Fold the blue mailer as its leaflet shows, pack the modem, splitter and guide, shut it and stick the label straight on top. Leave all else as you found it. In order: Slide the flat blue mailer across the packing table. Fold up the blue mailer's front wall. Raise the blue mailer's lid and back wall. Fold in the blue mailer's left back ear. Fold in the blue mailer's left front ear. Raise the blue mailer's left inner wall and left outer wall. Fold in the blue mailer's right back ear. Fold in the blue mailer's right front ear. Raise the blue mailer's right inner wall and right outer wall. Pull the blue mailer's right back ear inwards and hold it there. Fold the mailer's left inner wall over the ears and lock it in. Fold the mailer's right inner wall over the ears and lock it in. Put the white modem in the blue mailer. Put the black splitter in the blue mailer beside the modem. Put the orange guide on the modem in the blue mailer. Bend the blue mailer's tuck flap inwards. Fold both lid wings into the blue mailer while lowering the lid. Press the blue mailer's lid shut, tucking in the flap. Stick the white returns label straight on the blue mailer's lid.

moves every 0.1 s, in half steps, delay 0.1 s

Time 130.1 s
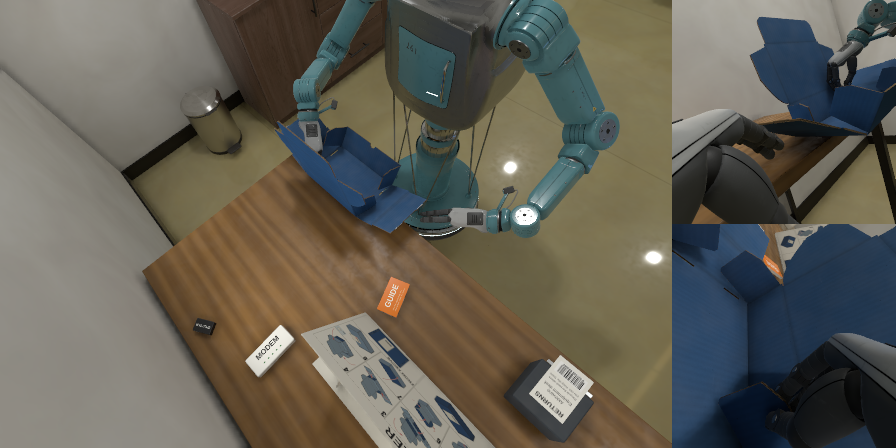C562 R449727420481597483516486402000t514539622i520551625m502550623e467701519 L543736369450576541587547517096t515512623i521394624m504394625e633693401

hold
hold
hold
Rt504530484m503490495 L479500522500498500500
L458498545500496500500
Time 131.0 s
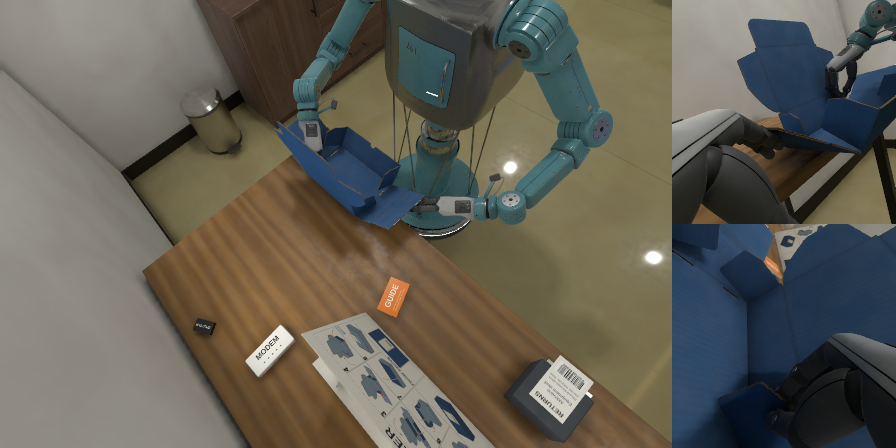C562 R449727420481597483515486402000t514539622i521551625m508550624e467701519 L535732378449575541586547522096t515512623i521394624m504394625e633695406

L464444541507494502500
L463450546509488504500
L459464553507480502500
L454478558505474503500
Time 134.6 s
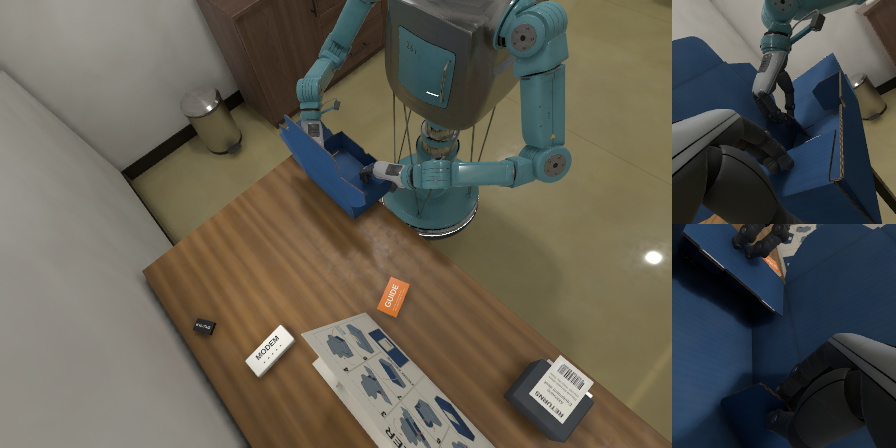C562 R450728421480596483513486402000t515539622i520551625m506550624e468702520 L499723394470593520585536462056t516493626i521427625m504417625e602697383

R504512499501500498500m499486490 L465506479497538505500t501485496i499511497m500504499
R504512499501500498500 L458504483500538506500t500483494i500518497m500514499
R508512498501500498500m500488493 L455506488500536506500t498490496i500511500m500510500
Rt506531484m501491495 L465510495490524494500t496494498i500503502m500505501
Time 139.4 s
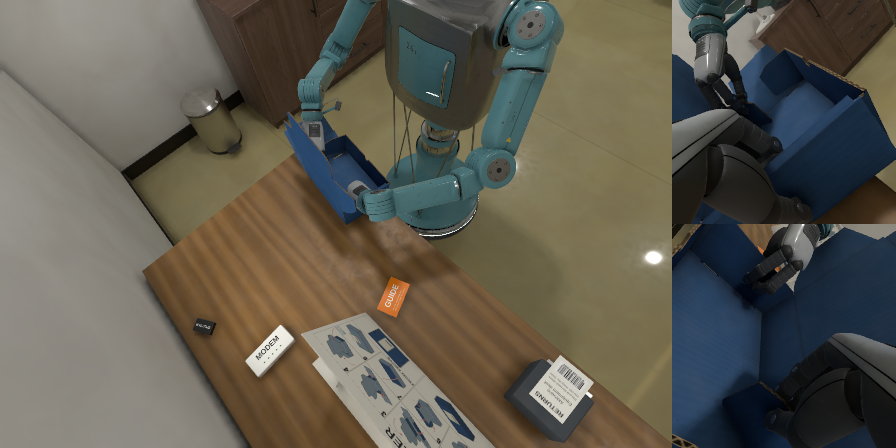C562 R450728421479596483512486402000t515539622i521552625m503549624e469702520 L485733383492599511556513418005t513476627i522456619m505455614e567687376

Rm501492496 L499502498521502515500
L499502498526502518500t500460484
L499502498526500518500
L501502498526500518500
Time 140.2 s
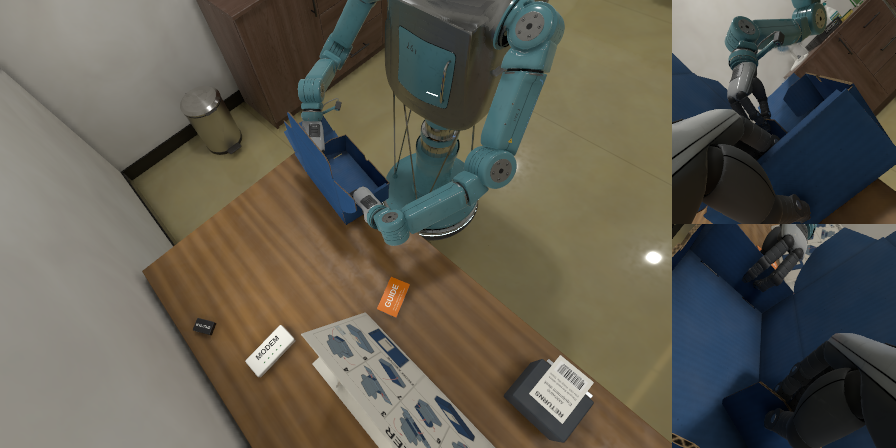C562 R450728421479596483512486402000t515539622i521552624m503549624e469702520 L486733382477591533552541425008t513473626i524452621m505449617e568690377

R489510484501494498500 L488504495495498495500t502483496i497500500m499489507
R475510470501490498500 L482504486484494488500t504468490i496503499m499494506
R467510462501486498500 L478504481481492484500t506456481i496513494m499500502
R468510461500486500500 L478500481479490483500t505458480i497521489m500506498
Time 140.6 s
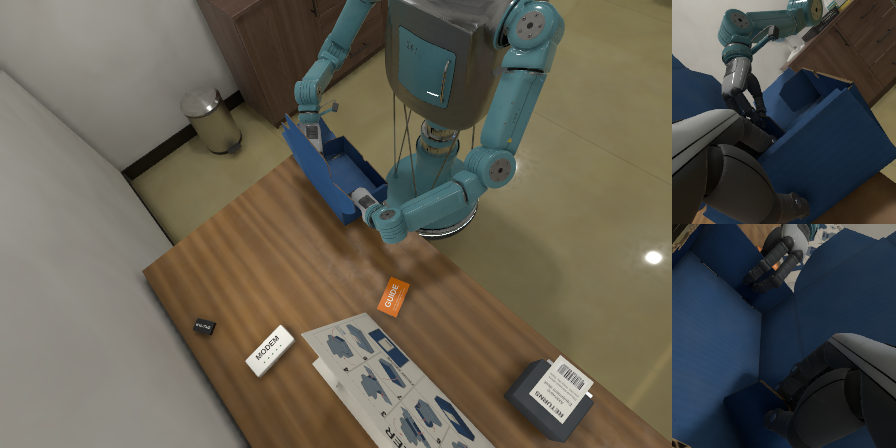C562 R448728418480596483514486402000t516539622i521552625m504548624e467701517 L485733380481594527556533424008t514468625i522448623m505443622e567689377

R469510463500486500500 L477498484477490484500i498526486m500508497
R469510463501486498500 L476498482477490484500i498526485
R467510463501488498500 L478498479479492483500i498526485
R468510465500488500500t502529485i498476487m501494496 L480500481479492483500m501506497
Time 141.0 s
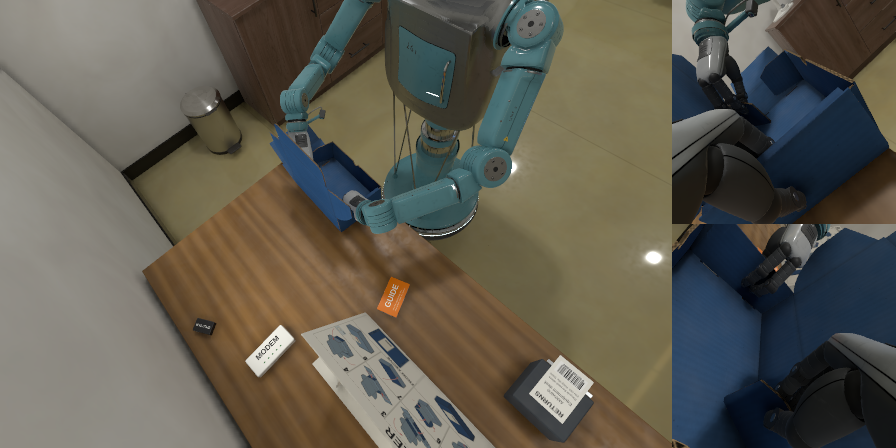C562 R441728410482596481523486404000t516539622i521552625m504548624e462697509 L481734375492599510564513425004t514464625i521446624m504445622e563685375

R480510479500492500500 L486498487485494490500
L495498495
Rm501492495
Lt504461481m500504499
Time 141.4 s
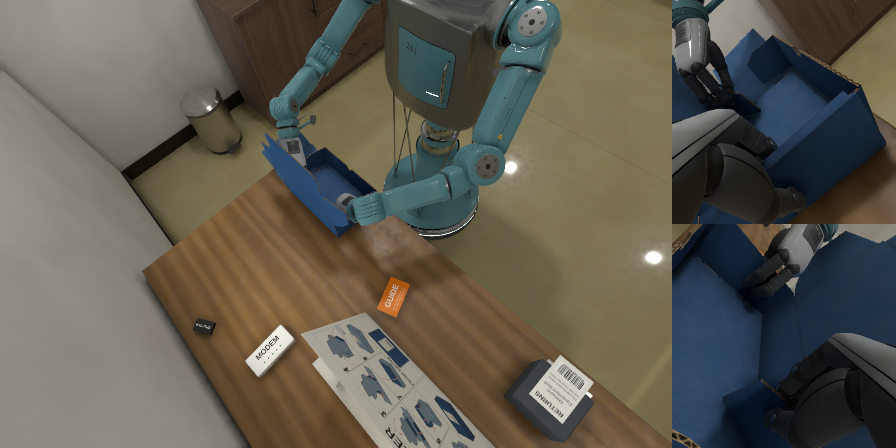C562 R437728406483596480528485405000t516540622i521553625m504549624e459694504 L479734372500600500568500427004t514465625i521447624m504446622e559682375

Rt501522491i498482491m501494497 Lt503464483i499520490m500503499
Rt500508497i500494497m501498499 Lt501471488i499516493m500501500
Rt500499500i499500500m500501500 Lt500478492i500512495m500499501
Ri499501500m500501500 Lt501482494i501510496m500498501
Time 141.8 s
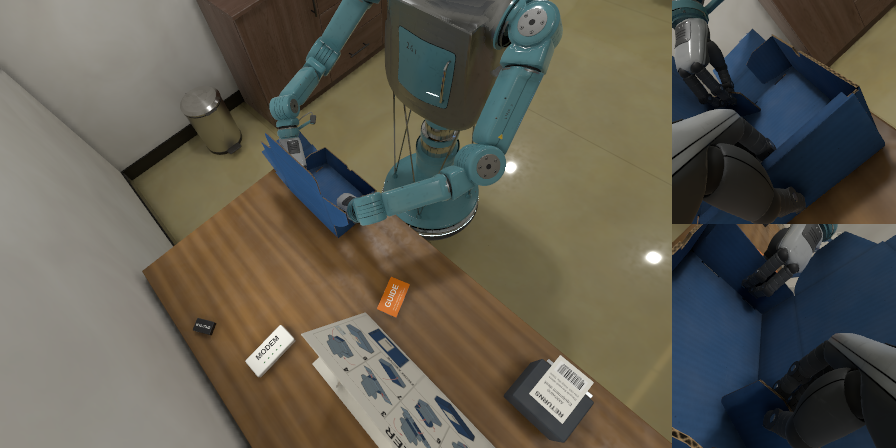C562 R437728406482596480528485405000t516539623i522553625m504550624e459694504 L479734372499600500568500427004t512465625i519447624m504445623e559682375

Rt500499500i499502500m500502500 Lt501484495i501509497m500497501
Rt500499500i500502500m500503500 Lt500486496i499506498
Rt500495500i500507500m500508500 L500500500t499488496
Rt500488501i500510500m500513501 Lt499489497i500505498
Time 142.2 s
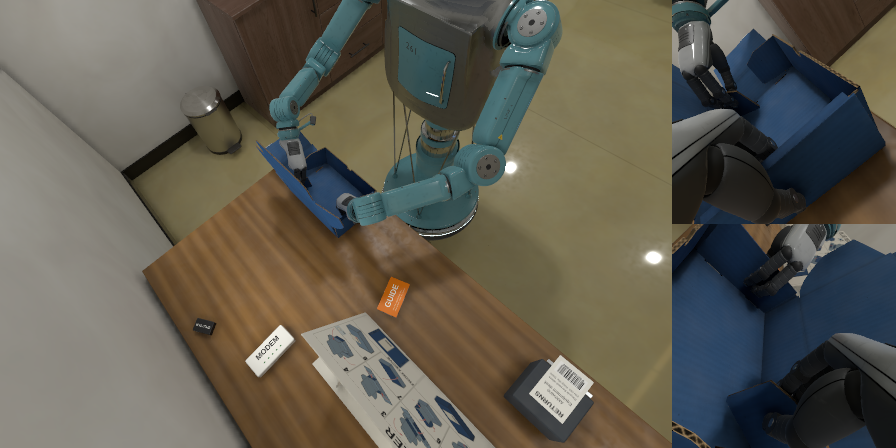C562 R437729406483597480528486405003t516536623i521556625m504553624e460694504 L479734372499600500568500427007t513465625i521446625m504442624e559682374

Rt500487501i500509500 Lt500490497m500499500
Rt500488501m500507501 Li500505498
hold
Rt500496501 Lt500491497
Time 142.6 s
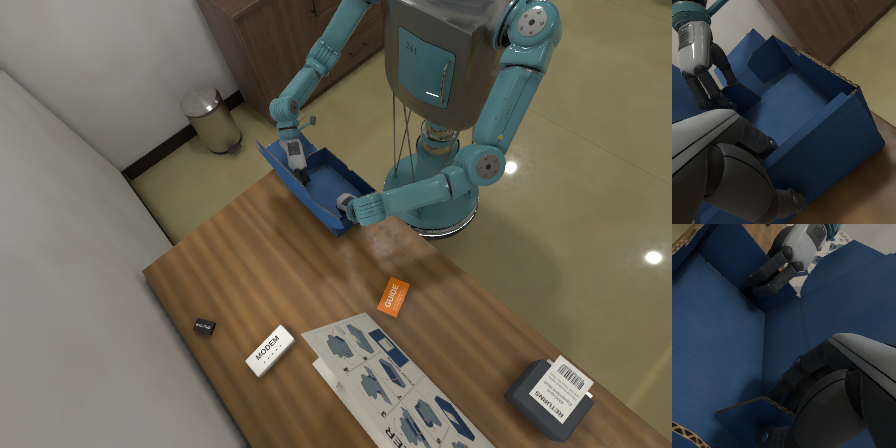C562 R437729406483597480528486405029t515522624i521566625m504565625e460694504 L479734372499600500568500427007t513465625i521445625m504441624e559682374

hold
Rt500503500
R500498500t500505500
R501488502t500506500
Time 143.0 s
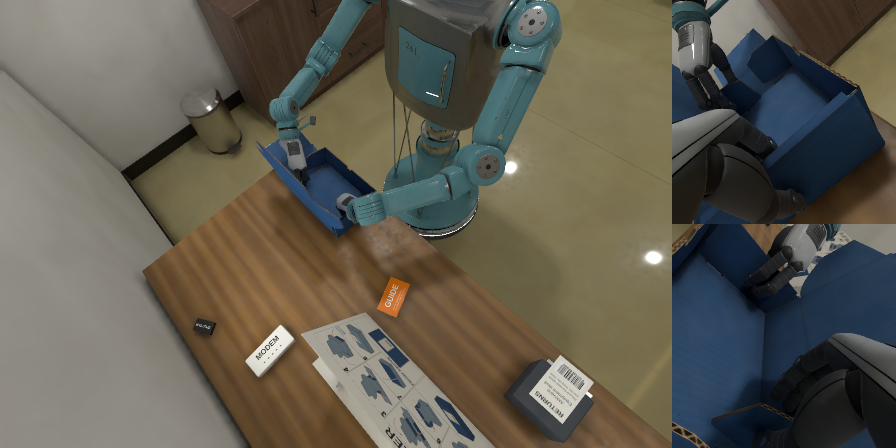C562 R437729406483597480528486405031t515520625i521566625m504566625e460694504 L479734372499600500568500427007t513465625i521445625m504441624e559682374

R501474504t500506500
R510450506
R522432504502498499500
R542438495505490496500t500502499
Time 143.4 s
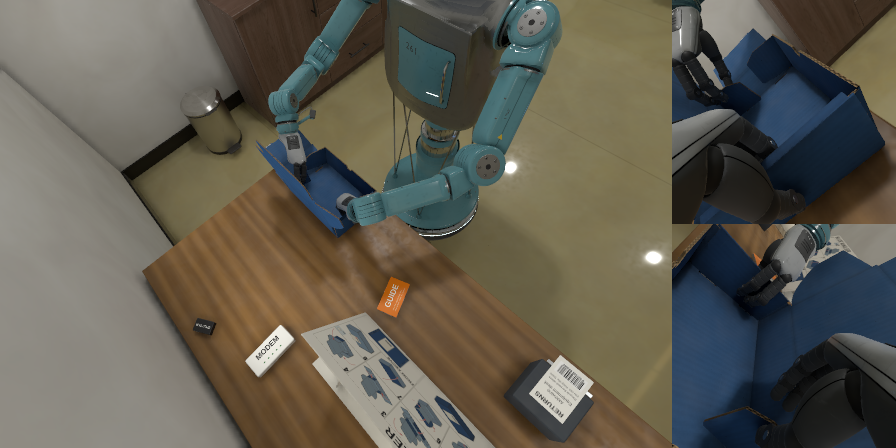C562 R438722407483597480528486405026t515526625i521566625m504566625e458693504 L479734372499600500568500427007t513465625i521445625m504441624e559682374

R562458483511480495500
R582480473514472492500t500501500
R590494467516468491500
R594500464516468491500
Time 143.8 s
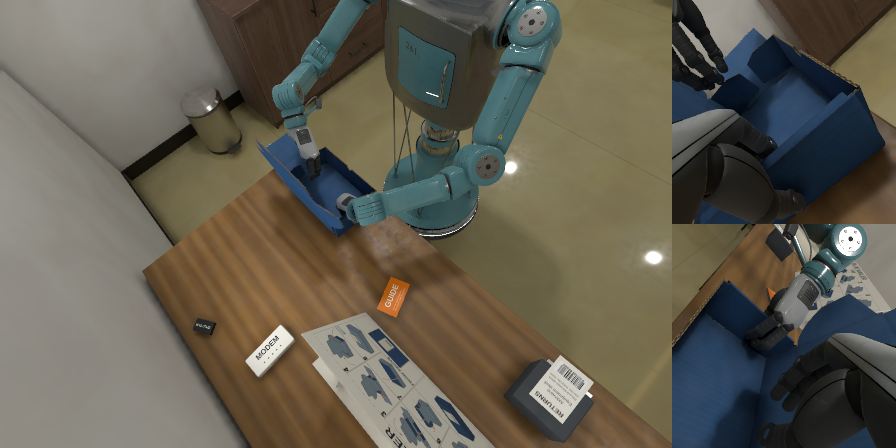C562 R453714403490598486543492410024t515527624i521566625m504566625e457690498 L479734372499600500568500427007t513465625i521445625m504441624e559682375

R594500464516468491500
R594502464516468491500
R590504459514472492500
R585512446511482495500
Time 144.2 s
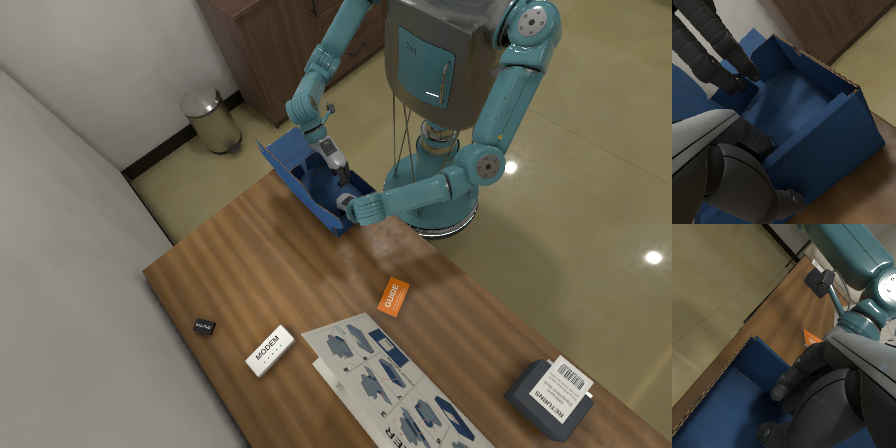C562 R473714395498600497562499422024t515528624i521566625m504566625e461686484 L479734372499600500568500427007t513465625i521445625m504441624e559682375

R574518438505490496500
R545512459
R515504486
hold
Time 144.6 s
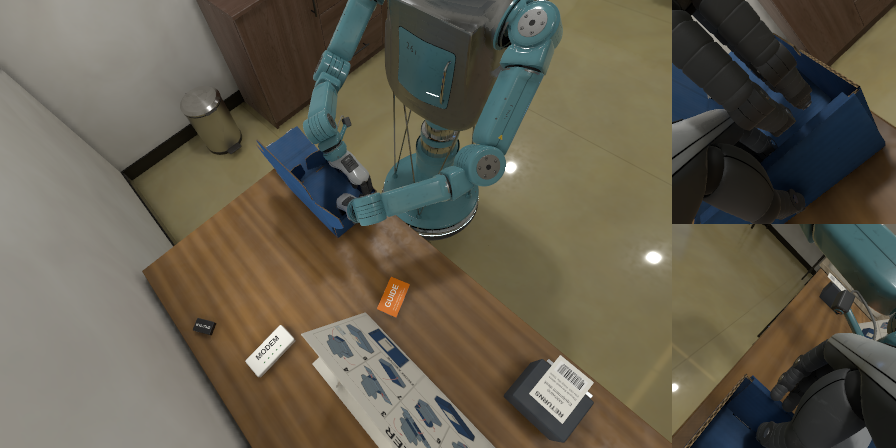C562 R486717386500600501567501426024t515528624i521566625m504566625e469682471 L479734372499600500568500427007t513465625i521445625m504441624e559682375

hold
R503512497500504500500e497500505
R505522496500508500500e496502507 Lt501492498
R503526497e496504507
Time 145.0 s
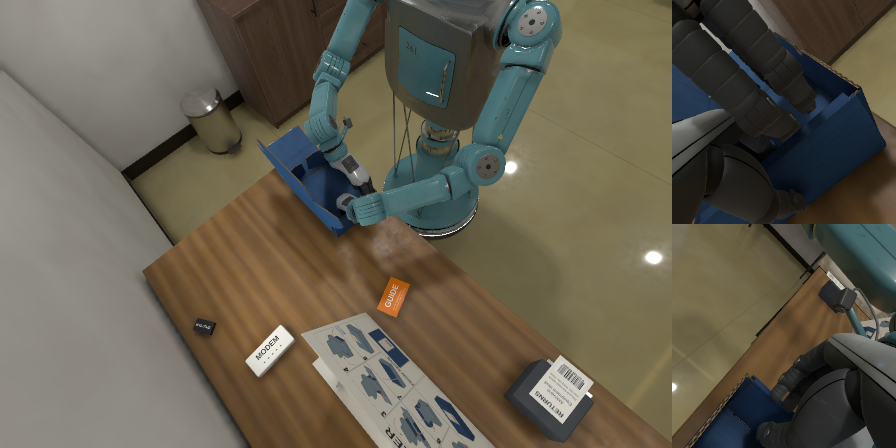C562 R486719385500600500566500425024t515528624i521566625m504566625e469682471 L479734372499600500568500427007t513465625i521445625m504441624e559682375

R500524500e497504505
R498528501i500502501e499504504
R497536503i500504502m500503502
Ri500506502m500505502
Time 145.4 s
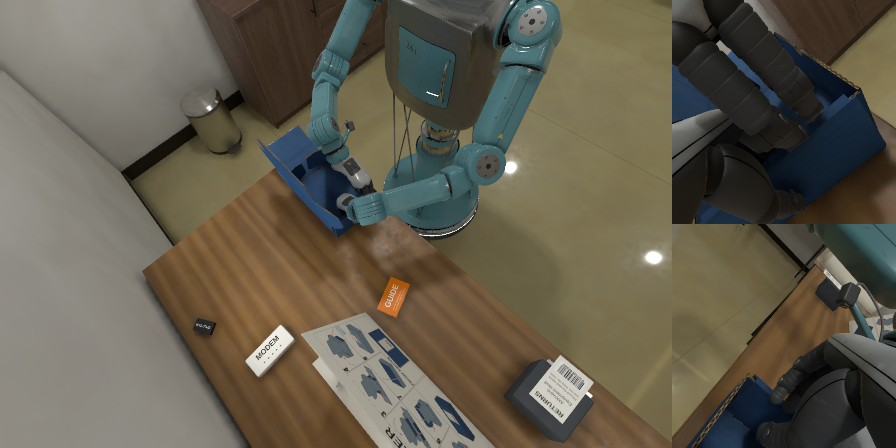C562 R487720384501600498565498424019t515528624i521561624m504562623e468683472 L479734372499600500568500427007t513465625i521445625m504441624e559682375

R495534505505502503500i500509503m500506503
Ri500510503m500507504
Ri500512503m500508504
Rt500498500i500515503m500511505 Lt501494498i500504498
